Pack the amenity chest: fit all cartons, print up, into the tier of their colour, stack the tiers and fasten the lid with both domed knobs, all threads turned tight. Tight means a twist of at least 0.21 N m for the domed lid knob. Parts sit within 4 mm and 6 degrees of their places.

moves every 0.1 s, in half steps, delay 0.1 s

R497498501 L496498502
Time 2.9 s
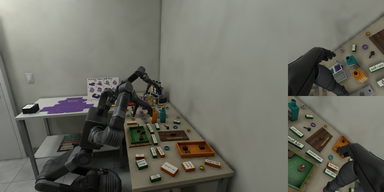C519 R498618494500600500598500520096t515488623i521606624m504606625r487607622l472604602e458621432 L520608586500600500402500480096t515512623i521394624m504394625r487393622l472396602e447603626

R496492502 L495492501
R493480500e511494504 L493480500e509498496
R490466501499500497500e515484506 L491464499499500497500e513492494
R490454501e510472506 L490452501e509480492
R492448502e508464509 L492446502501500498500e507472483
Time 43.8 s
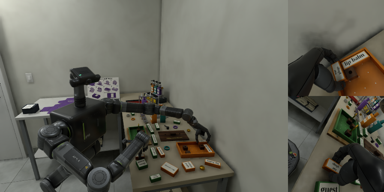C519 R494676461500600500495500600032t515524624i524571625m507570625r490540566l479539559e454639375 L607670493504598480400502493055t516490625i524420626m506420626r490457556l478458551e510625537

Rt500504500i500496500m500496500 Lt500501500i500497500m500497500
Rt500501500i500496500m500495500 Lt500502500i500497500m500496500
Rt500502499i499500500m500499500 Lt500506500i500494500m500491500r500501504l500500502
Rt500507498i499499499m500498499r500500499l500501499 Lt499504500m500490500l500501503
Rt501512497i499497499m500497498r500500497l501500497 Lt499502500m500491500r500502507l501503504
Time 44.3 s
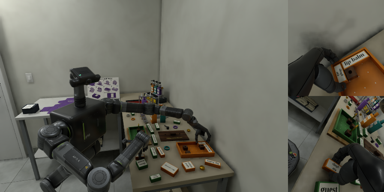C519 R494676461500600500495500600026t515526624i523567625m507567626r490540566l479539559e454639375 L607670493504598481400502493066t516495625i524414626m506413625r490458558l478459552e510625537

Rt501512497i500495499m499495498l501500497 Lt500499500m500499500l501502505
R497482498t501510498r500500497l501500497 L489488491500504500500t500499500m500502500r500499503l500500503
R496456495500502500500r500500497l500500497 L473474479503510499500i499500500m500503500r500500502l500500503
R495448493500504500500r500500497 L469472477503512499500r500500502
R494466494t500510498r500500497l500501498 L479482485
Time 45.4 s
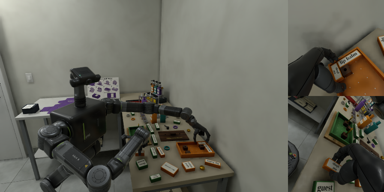C519 R494668460500600500497500600024t515528624i524567625m506567625r491541557l479540552e455635374 L603667489502598482400502499068t515495625i523412626m506411625r490460566l478461559e509624540

R486452457501514498500e485472459 L451490460503520499500t500489500i500510500m500511500
R478440427501520498500r500501499 L429488440504530500500t500489500i500511500m500512500
R470456404500524500500 L419488432505534499500t500490500i500510500m500506500e492498521
R467480393500524500500 L417490431504534500500t500497500i500502500e495496516
R468494389500524500500 L418492434504534500500t500501500i500502500m500502500
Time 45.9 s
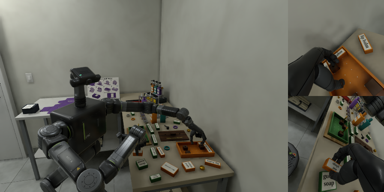C519 R492660451501600500506500600024t515528624i524567625m506567625r490542556l478541551e449631362 L593665481500599484401502514047t515484625i523423626m506423625r490460566l478461559e508625543

R468498389500522500500 L420494435504534500500t500501500m500501500
R468498389499524502500 L419494432505534499500t500496499i500504499m500502499
R466498388499524502500 L417494431505534499500t500498500i500501500m500502500
R466498388499524502500e399486443 L416496433504534500500t500498500i500502500m500501500
R468500389500522500500e397482450 L418498434504534500500t500494499i500503500m500503500r500500499l501500499
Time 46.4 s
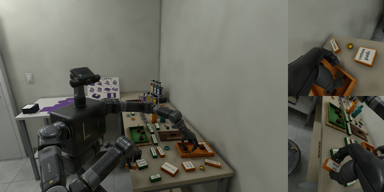C519 R483659420500600500529500596024t515528624i524567625m506567625r490542556l478541551e426631343 L571664463497599489411502545039t515481624i523427625m506426625r490460566l478461559e508625545

R468500389500524500500 L418498434504534498500t500498500i500501500m500500501r499500500l501500500
R468500389500524500500 L418500434504534498500t500501500i500498500r500500501
R472496389500524500500 L419496432504534498500r500500501l500500501e510500471
R478498387499522502500 L418498434504534498500e510498467
R483500386499524502500 L418496434504534498500m500501499e510500462
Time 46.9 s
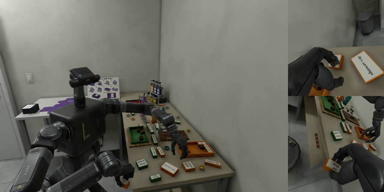C519 R476659392501600501548499588024t515528624i524567625m506567625r490542556l478541551e400627333 L551664446496600494427501569038t515479624i523427625m506426626r490460566l479461559e509626540

R488498386499524502500 L420498435504532498500e510504459
R493498385498524499500 L418498434502534497500e511504453
R496498387498522499500 L418498434502534497500e510502450
R501498387500524500500 L419498437502534497500
R501498387500524500500 L427498443502530497500
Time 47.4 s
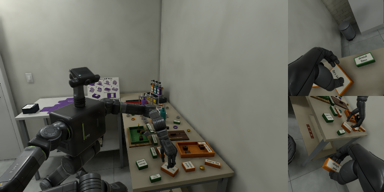C519 R473659363501600500565499576024t515528624i524567625m506567625r490542556l478541551e385622331 L531664429498600499450500587038t515480624i523426625m506427625r490460566l479461560e512627529

R503498388499524502500 L441498454502524497500
R503498388497524501500 L460498470501516498500
R504496389498524499500 L479498488
R504496386498524499500
R503496388500524500500e519498499
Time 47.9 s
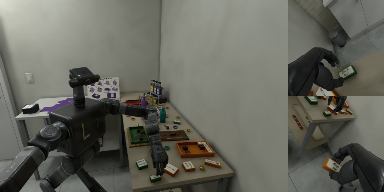C519 R474659337500600501578500563024t515528624i524567625m506567625r490542556l478541551e382621331 L519664419500600501467500594038t515480624i523426625m506427625r490460566l479461560e513627520

R503496388497524501500e529494498
R503498391497522501500e535496500
R502498402497520501500
R503498419500518500500
R502496448498512499500
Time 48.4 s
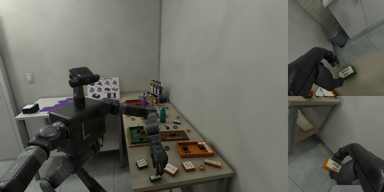C519 R475659306500600501590500544024t515528624i524567625m506567625r490542556l478541551e390621331 L518664419500600500467500594038t515480624i523426625m506427625r490460566l479461560e513628520

R501496478
hold
hold
hold
hold
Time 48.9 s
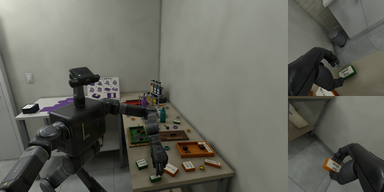C519 R476659299500600500592500539024t515528624i524567625m506567625r490542556l478541551e393620331 L518664419500600500467500594038t515480624i523426625m506427625r490460566l479461560e513627520

L499498502500502500500
R500498504
R500496507
hold
hold
hold
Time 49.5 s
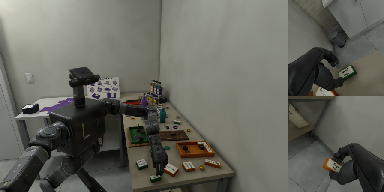C519 R476659300500600500592500539024t515528624i524567625m506567625r490542556l478541551e393621331 L519664419500600500467500595038t515480624i523426625m506427625r490460566l479461560e513627520

L501514503
L501532503
L501544503500498500500
L501540503
L499534502
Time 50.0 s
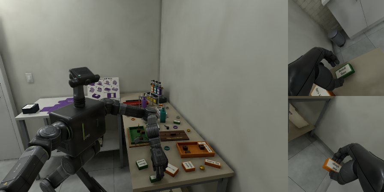C519 R476659299500600500592500539024t515528624i524567625m506567625r490542556l478541551e393621331 L519670419500600500467500594038t515480624i523426625m506427625r490460566l479461560e512630520

R498498503 L498526503
L499514502
hold
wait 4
L501498505
hold
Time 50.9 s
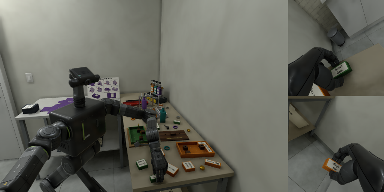C519 R476659300500600500592500539024t515528624i524567625m506567625r490542556l478541551e393621331 L519675419500600500467500594038t515480624i523426625m506427625r490460566l479461560e511633520

hold
hold
R498510499 Lt500498500i500503500m500502500
R499520495 Lt500495500i500505500m500504500
R498518496 Li500505500
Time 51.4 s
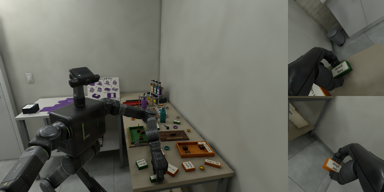C519 R476660299500600500592500539024t515528624i524567625m506567625r490542556l478541551e393621331 L519675419500600500467500594037t515480624i523427625m506428625r490460566l479461560e511633521

Lt500496500i500505500m500504500
Lt500497500i500505500m500504500
L498492503t500496500i500505500m500504500
L498474503t500501500i500501500m500504500
L499450502t500498500i500502500m500501500
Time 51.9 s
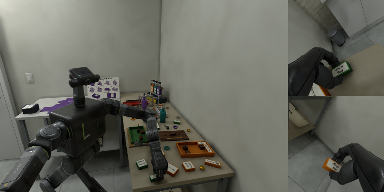C519 R476663299500600500592500539024t515528624i524567625m506567625r490542556l478541551e393622331 L519675419500600500467500594026t515475625i524434626m506434625r490460566l479461560e511633521

L501424503498492499500t500492498i500504499m500501499r500500498l500500498e510460494
L500408500500486500500t501487497i499505498m500503498r500500497e513450486
L503406483500480500500i499506498r500500497l501500497e512450468
L504418465500480500500t501488497i499507498m500505498r500500497
L506446455500482500500m500505499r500500497l501499497
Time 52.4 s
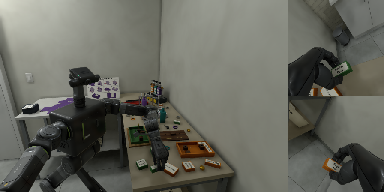C519 R476662299500600500592500539024t515528624i524567625m506567625r490542556l478541551e393622331 L520656417500600500457500590024t515474624i523435625m506434625r490460563l479461557e514624518

L507474456500488500500r500500497
R501496503 L504492473500494500500r500500497l500500498
L502496492r500500497l500500498
hold
Lr500499498l500499498
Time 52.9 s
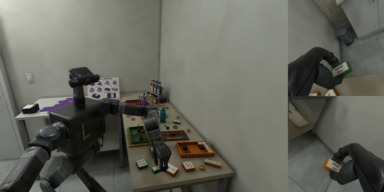C519 R476663298500600500592500539024t515528624i524567625m506567625r490542556l478541551e393622331 L521651409500600500451500587024t515473624i524435625m506434625r490460559l479460554e514620508

hold
B500500502
Ri499494499m500496499r500501499l500501500 Lt502489498r499499499l500499499 B500500507
B500499516
B500498525
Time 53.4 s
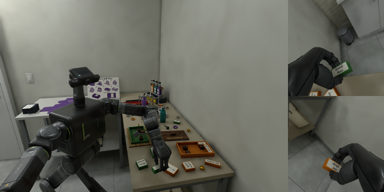C519 R478663299500600500591500541024t515528624i524567625m506567625r490543556l478542551e394622331 L522651411500600500450500586024t515474624i524435625m506434625r490459557l478459551e514620509

Lr500498499 B500498533
B500498541
B500497548
B500497555
B500496562
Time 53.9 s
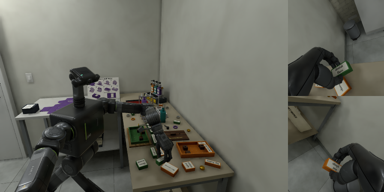C519 R501662311500600500585500553024t515528624i523567625m506567625r490543556l478542551e411622330 L528651427500600500438500578024t516474624i524435625m506434625r490457556l478458551e507620522

B499496568
B499496572
B500496576
B500495581
B500495582
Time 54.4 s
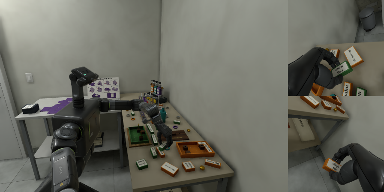C519 R537662339500600500568500573024t515528624i523567625m506567625r490543556l478542551e444622334 L532651459500600500420500559024t516474624i524435625m506434625r490457556l478458551e489620544

B500495585
B500495585
B500495586
B500495583
L497498501 B500495583
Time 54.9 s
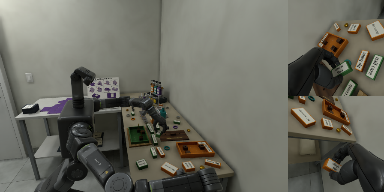C519 R566663379500600500545500589024t515528624i523567625m506567625r490543556l478542551e482622351 L529651493500600500406500535024t516474624i524435625m506434625r490457556l478458551e460620564

B500495580
B500495576
B499496571
B499496567
B500496560
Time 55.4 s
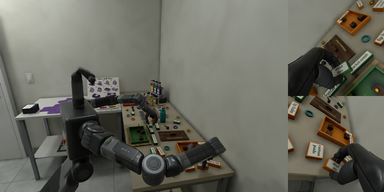C519 R584663431500600500515500599024t515528624i523567625m506567625r490543556l478542551e510622375 L513651527500600500400500504024t516474624i524435625m506434625r490457556l478458551e429620573

B500497554
B500498547
B500498540
B500498532
B500498524
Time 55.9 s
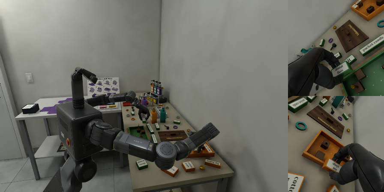C519 R587662462500600500497500600024t515528624i523567625m506567625r490543556l478542551e525622396 L500651545500600500401500486024t516474624i524435625m506434625r490457556l478458551e407620575

B500499515
B500500506
hold
hold
R496510500 L492514498
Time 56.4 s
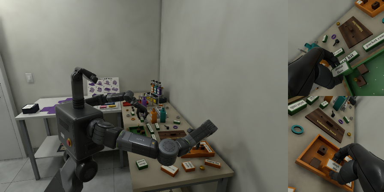C519 R587663469500600500493500600024t515528624i523567625m506567625r490543556l478542551e528622402 L497651548500600500402500483024t516474624i524435625m506434625r490457556l478458551e401620574

R496522500500498500500 L491532495500498500500
R496520500 L491554495
L495562497500498500500
L496556500
L497540501
